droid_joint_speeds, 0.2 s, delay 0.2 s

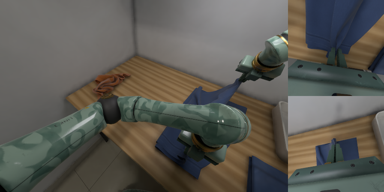R joints 116 59 -100 96 -140 93 -137, 624 -394 962, 44 -25 -86, -50 -86 -1, 2. L joints 79 -14 -81 99 120 -136 129, 314 -136 856, 0 -1 -100, -50 -86 1, 8. Torso joints 227. Base. Head 7 47. Camera 195 9 1259, 67 8 -74, 12 -99 0

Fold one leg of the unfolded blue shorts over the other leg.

[-0.21, 0.22, -0.02, 0.10, -0.05, -0.28, 0.09, 1.00, -0.08, -0.03, -0.04, -0.05, -0.11, 0.03, -0.04, 0.96, 0.000, 0.000, 0.000, 0.00, 0.00, 0.00]
